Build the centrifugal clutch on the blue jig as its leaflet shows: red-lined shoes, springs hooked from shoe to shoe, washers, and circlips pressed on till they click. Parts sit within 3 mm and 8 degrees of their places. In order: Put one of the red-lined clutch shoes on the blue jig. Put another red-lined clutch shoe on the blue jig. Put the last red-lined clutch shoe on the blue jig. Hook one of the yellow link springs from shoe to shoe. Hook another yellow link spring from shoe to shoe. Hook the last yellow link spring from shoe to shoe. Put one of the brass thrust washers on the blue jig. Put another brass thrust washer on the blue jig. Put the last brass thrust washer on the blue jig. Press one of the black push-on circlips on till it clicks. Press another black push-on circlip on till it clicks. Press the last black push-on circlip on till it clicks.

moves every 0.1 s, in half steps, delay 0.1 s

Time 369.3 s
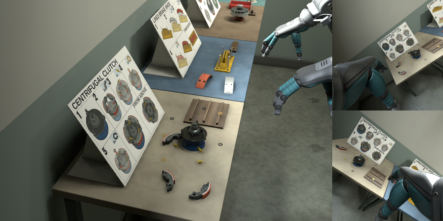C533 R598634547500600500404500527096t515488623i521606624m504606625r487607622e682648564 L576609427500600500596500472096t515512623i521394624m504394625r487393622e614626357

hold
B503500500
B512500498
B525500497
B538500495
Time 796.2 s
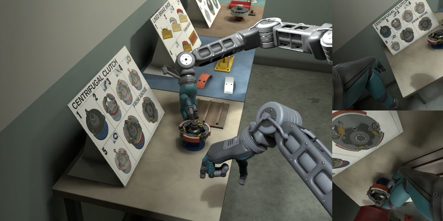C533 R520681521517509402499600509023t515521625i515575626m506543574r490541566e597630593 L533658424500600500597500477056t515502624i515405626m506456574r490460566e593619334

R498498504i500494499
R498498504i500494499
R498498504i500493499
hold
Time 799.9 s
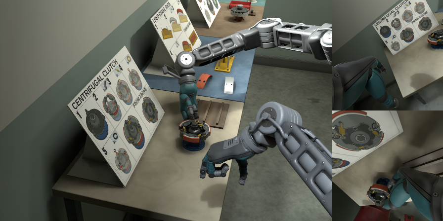C533 R519681521517509402499600509023t515521625i515575626m506543574r490541566e597630593 L533658424500600500597500477056t515502624i515405626m506457574r490460566e593619334

R498496502i501489498
Ri501489498
Ri501488498
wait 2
Ri502487498
hold
R500498502i502486498
Ri501486497
Ri501485497
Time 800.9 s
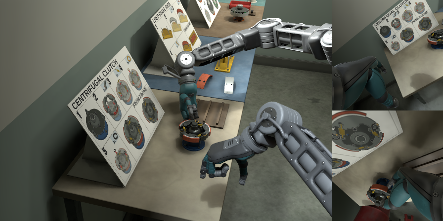C533 R519681521517509402499600509023t515521625i515574626m506543574r490541566e597630593 L533658424500600500597500477056t515502624i515405626m506456574r490460566e593619334

hold
R498500500
R498504500i502485497
R500508500
R500508500
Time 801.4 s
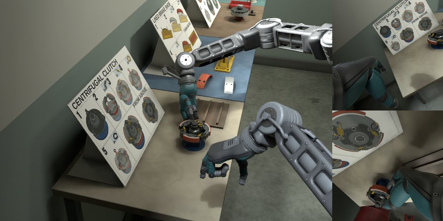C533 R519682521517509402499600509021t515521625i515571625m506543574r490541566e597630593 L533658424500600500597500477056t515502624i515405626m506457574r490460566e593619334

R500506498
Ri501491498
R500500498i500494498
R500498498i500495499
R500494498i500496499
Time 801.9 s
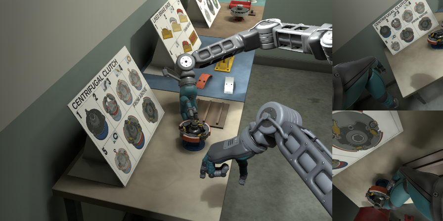C533 R520683521517509402499600509019t515521625i516566624m506543574r490541566e597631593 L533658424500600500597500477056t515502624i515405626m506457574r490460566e593619334

R498492498i500497500
R498490498i500498500
R500490498
R500490498i501496499
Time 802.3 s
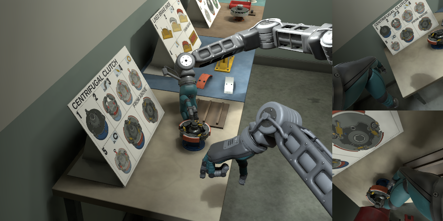C533 R519682521517509402499600509021t515521625i515571625m506543574r490541566e597631593 L533658424500600500597500477056t515502624i515405626m506457574r490460566e593619334

R500492498i501495499
R500494498
hold
Ri501491499
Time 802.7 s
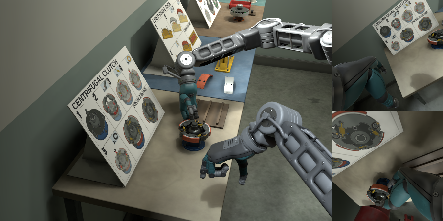C533 R520681521517509402499600509023t515521625i515575626m506543574r490541566e597630593 L533658424500600500597500477056t515502624i515405626m506457574r490460566e593619334

Ri501490498
hold
Ri501489498
hold
Ri501489498
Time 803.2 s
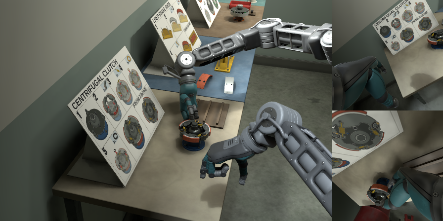C533 R520681521517509402499600509023t515521625i515575625m506543574r490541566e597630593 L533658424500600500597500477056t515502624i515405626m506457574r490460566e593619334

Ri501488498
hold
R498496500
Ri501487498
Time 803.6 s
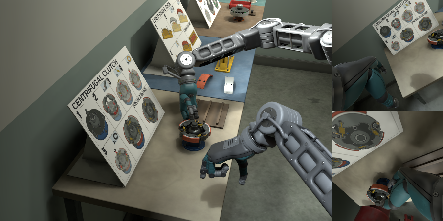C533 R520681521517509402499600509023t515521625i515574625m506543574r490541566e597630593 L533658424500600500597500477056t515502624i515405626m506457574r490460566e593619334

R500496502
Ri501486498
hold
R498498502i501485498
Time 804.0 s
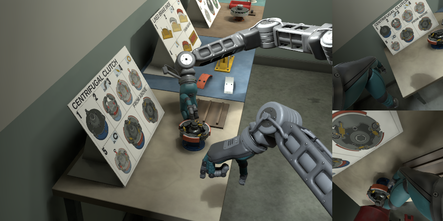C533 R520681521517509402499600509023t515521625i514575626m506543574r490541566e597630593 L533658424500600500597500477056t515502624i515405626m506457574r490460566e593619334

hold
hold
Ri502485497
Ri502484497
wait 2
R498500500i502484496
R500504500
R500508500
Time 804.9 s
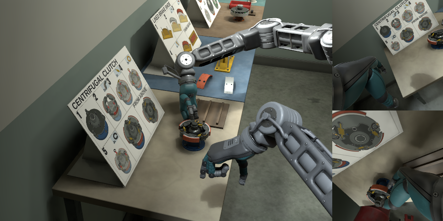C533 R519681521517509402499600509022t515521625i515572625m506543574r490541566e597630593 L533658424500600500597500477056t515502624i515405626m506457574r490460566e593619334

R498510500i502486497
R490508500
R484506498i502490498
R480502495i501494499
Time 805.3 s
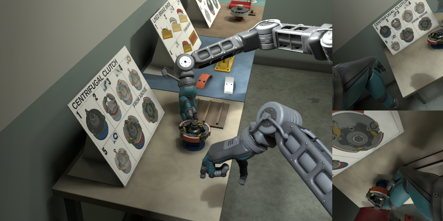C533 R519683521517509402499600509018t515521625i516565624m506543574r490541566e597631592 L533658424500600500597500477056t515502624i515405626m506456574r490460566e593619334

R480502492i501497499
R488502494i500499500
Ri500501500
Ri499503501
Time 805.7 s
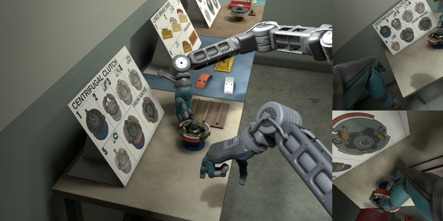C533 R515684519517509402499600509017t515521625i517563624m506543574r490541566e594633590 L533658424500600500597500477056t515502624i515405626m506456574r490460566e593619334

Ri499505501
R500502500i499505501
Ri499506501
hold
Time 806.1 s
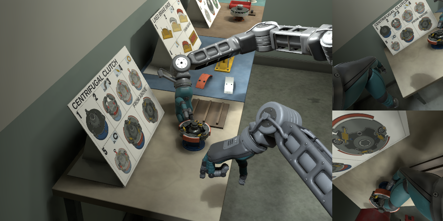C533 R515684520517509402499600509020t515521625i516568625m506543574r490541566e594633590 L533658424500600500597500477056t515502624i515405626m506457574r490460566e593619334

Rt500503500i499500500
Rt500507499i500494499r500500499
Rt500503500i500497500r500499500
Rt500506499i501495499
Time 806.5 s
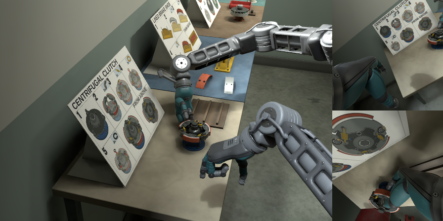C533 R515684520517509402499600509015t515525624i515568625m506543574r490541565e594633590 L533658424500600500597500477056t515502624i515405626m506457574r490460566e593619334

Rt500499500i500501500r500500501
Rt500505499i500495499m500500499r500500499
Rt500499500i500501500m500500501r500501500
Rt500505499i500496499m500500499r500500499
Rt500498501i500502501m500501500
Rt500502500i500499500
Rt501507499i501494499m500500498r500500498
Rt500499500i499500500m500500501r500500501
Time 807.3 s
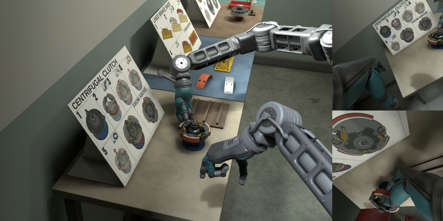C533 R515684520517509402499600509011t515529624i516565625m507544573r490540565e594633590 L533658424500600500597500477056t515502624i515405626m506457574r490460566e593619334

hold
Ri499504501
hold
hold
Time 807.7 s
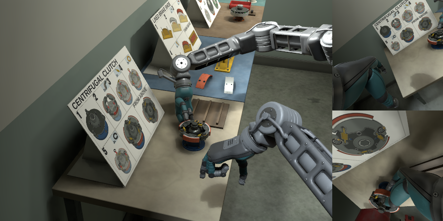C533 R515684520517509402499600509012t515528624i515566625m507544574r490540566e594633590 L533658424500600500597500477056t515502624i515405626m506457574r490460566e593619334

hold
hold
R502504500
R502510500
R502510500
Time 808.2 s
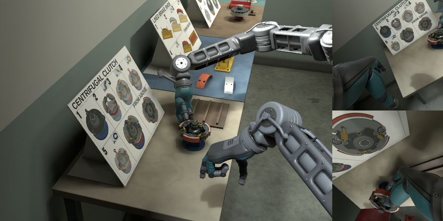C533 R515684520517509402499600509013t515528624i515567625m507544574r490540566e594633590 L533658424500600500597500477056t515502624i515405626m506456574r490460566e593619334

R500508500
hold
hold
Rt500501500
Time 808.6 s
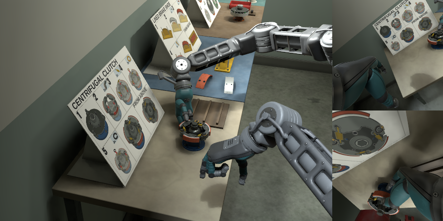C533 R516686520517509402499600509014t515526624i515567625m507544574r490540566e594633590 L533658424500600500597500477056t515502624i515405626m506456574r490460566e593619334

hold
hold
R502500502t500502500
hold
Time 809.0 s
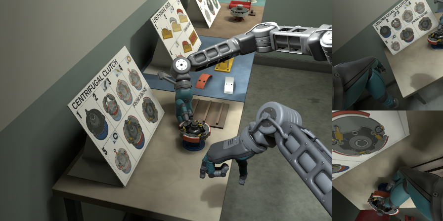C533 R516686520517509402499600509014t515526624i515567625m507544574r490540566e594633590 L533658424500600500597500477056t515502624i515405626m506457574r490460566e593619334

R500500504
R500500504t500502500
Rt500503500
hold
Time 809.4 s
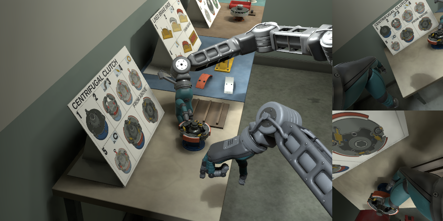C533 R516686520517509402499600509014t515526625i515567625m507544574r490540566e594633590 L533658424500600500597500477056t515502624i515405626m506456574r490460566e593619334

hold
hold
Rt500502499
hold
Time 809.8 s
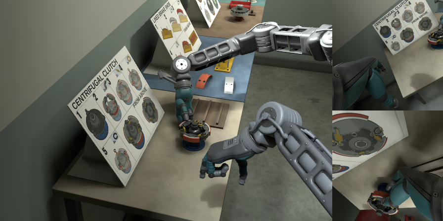C533 R516686520517509402499600509013t515527625i515567625m507544574r490540566e594633590 L533658424500600500597500477056t515502624i515405626m506457574r490460566e593619334

Rt500503499
hold
hold
R500498500
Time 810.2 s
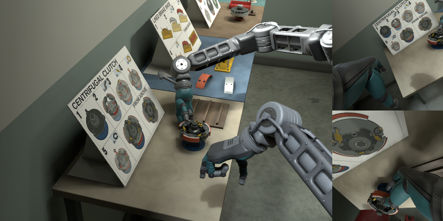C533 R516686520517509402499600509013t515527624i515567625m507544574r490540566e594633590 L533658424500600500597500477056t515502624i515405626m506457574r490460566e593619334

R500494500
R500492498
R500494496
R500496496t500499500
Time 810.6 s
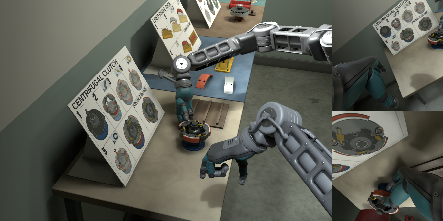C533 R516685520517509402499600509011t515529624i515567625m507544574r490540566e594633590 L533658424500600500597500477056t515502624i515405626m506457574r490460566e593619334

Rt500498500
hold
hold
Rt500504500i500495500
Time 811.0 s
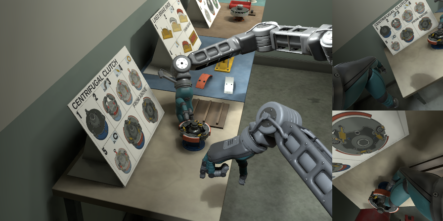C533 R516684520517509402499600509013t515528624i515567625m507544574r490540566e594633590 L533658424500600500597500477056t515502624i515405626m506457574r490460566e593619334

hold
Ri501494500
Rt500503500i501495500
Rt500503500
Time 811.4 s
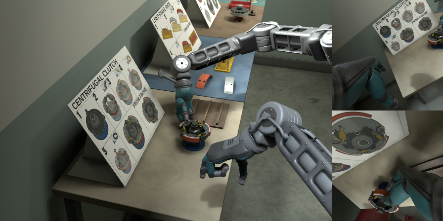C533 R516684520517509402499600509006t515531624i516562626m507544574r490540566e594633590 L533658424500600500597500477056t515502624i515405626m506456574r490460566e593619334

Rt500499500i500498499
Rt501506498i501492497m500500499r500500499
Rt501513496i502486495m500500497r500500497
Rt502517495i503483494
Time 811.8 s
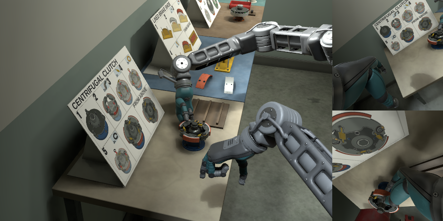C533 R516684520517509402499600509005t515532624i516560625m507544574r490540565e594633590 L533658424500600500597500477056t515502624i515405626m506456574r490460566e593619334

Rm500500497r500500497
Rm500500497r500500497
Rm500500497r500500497
Rm500500497r500500497
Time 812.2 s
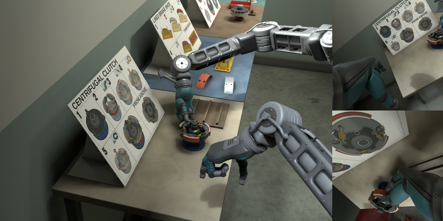C533 R516684520517509402499600509004t516533624i516559625m507544570r490540561e594633590 L533658424500600500597500477056t515502624i515405626m506456574r490460566e593619334

Rm500500497r500500497
hold
Rm500500497r500501498
hold
hold
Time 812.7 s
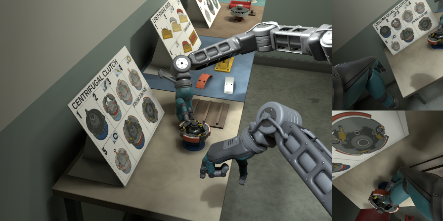C533 R516684520517509402499600509004t516533624i516559625m507544565r490541557e594633590 L533658424500600500597500477056t515502624i515405626m506457574r490460566e593619334

Rm500501498r499501499
R500500502
R500500504
Rr500501499
hold
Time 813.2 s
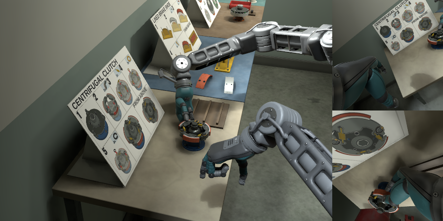C533 R516684520517509402499600509004t516533624i516559625m507545563r489542556e594633590 L533658424500600500597500477056t515502624i515405626m506457574r490460566e593619334

R500500502
hold
hold
hold
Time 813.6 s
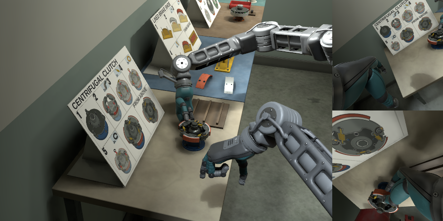C533 R516684520517509402499600509004t516533624i516559625m507545563r490543556e594633590 L533658424500600500597500477056t515502624i515405626m506457574r490460566e593619334

hold
hold
R500496500
hold
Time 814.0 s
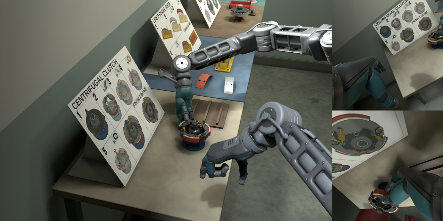C533 R516684520517509402499600509004t516533624i516559625m507545563r490543556e594633590 L533658424500600500597500477056t515502624i515405626m506456574r490460566e593619334

hold
hold
hold
hold
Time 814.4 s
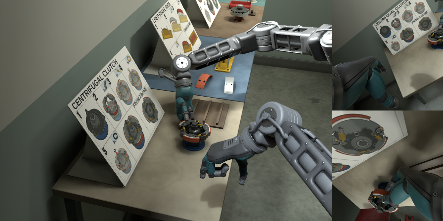C533 R516684520517509402499600509004t516534624i516560625m507545563r490543556e594633591 L533658424500600500597500477056t515502624i515405626m506457574r490460566e593619334

hold
hold
R498500498
R498500496
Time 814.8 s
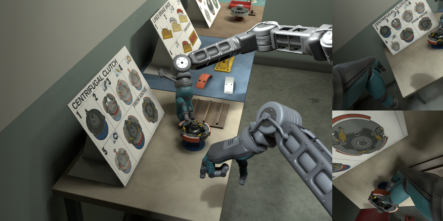C533 R516684520517509402499600509004t516534624i516560625m507545563r490543556e594633591 L533658424500600500597500477056t515502624i515405626m506457574r490460566e593619334

R498498496
hold
R498498498
hold
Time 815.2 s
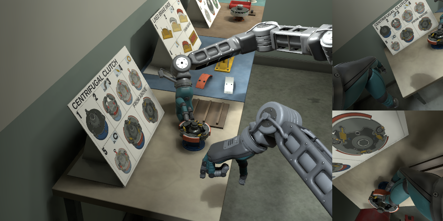C533 R516684520517509402499600509004t515534624i516560625m507545563r490543556e594633590 L533658424500600500597500477056t515502624i515405626m506457574r490460566e593619334

hold
hold
R500502498
R500504498e496494500
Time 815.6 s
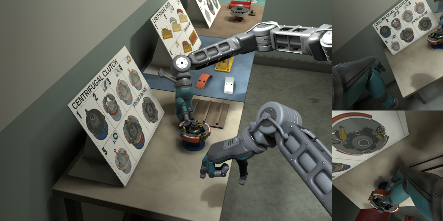C533 R516684520517509402499600509004t515534624i516560625m507545563r490543556e594633590 L533658424500600500597500477056t515502624i515405626m506456574r490460566e593619334

R500504500
R500502502
R500502504
R500502506500500500500
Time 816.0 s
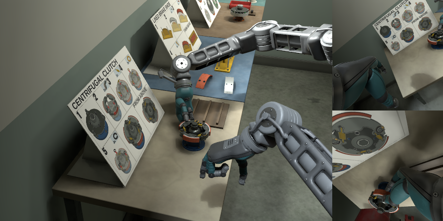C533 R516684520517509402499600509004t516533624i516559625m507545563r490543556e594632590 L533658424500600500597500477056t515502624i515405626m506457574r490460566e593619334

hold
hold
R500498502
R500496502
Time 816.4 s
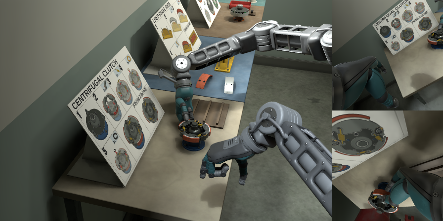C533 R516684520517509402499600508004t516533624i516559625m507545563r490543556e594632590 L533658424500600500597500477056t515502624i515405626m506457574r490460566e593619334

R500496500
R498498496
R498498494
hold
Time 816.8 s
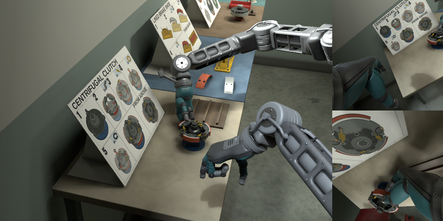C533 R516684520517509402499600509004t516533624i516559625m507545563r490543556e594632591 L533658424500600500597500477056t515502624i515405626m506457574r490460566e593619334

hold
R498498498
R498500498
R500502498t503516494
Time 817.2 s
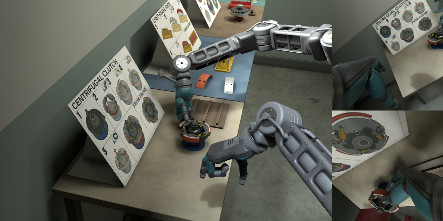C533 R516684520517509402499600509004t515533624i516559625m507545563r490543556e594632590 L533658424500600500597500477056t515502624i515405626m506456574r490460566e593619334

R500504500
R500502502
R500502504
R500502506
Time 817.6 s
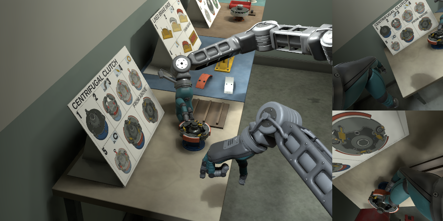C533 R516684520517509402499600509004t516533624i516559625m507545563r490543556e594632590 L533658424500600500597500477056t515502624i515405626m506456574r490460566e593619334

hold
R500500504
R500498502
R500496502
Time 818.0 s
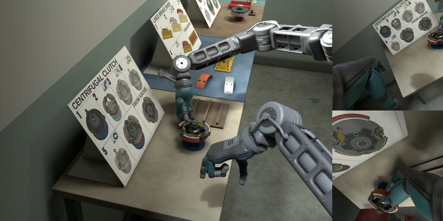C533 R516684521517509402499600509004t516533624i516559625m507545563r490543556e594632591 L533658424500600500597500477056t515502624i515405626m506457574r490460566e593619334

R498496498
hold
R498498496
R498498496
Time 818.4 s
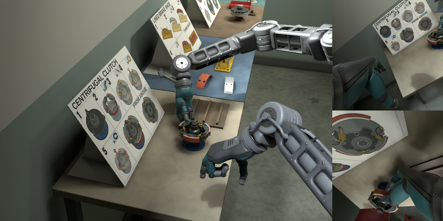C533 R516684520517509402499600509004t516534624i516559625m507545563r490543556e594632591 L533658424500600500597500477056t515502624i515405626m506457574r490460566e593619334

R498498496
hold
R498500498
R498502498
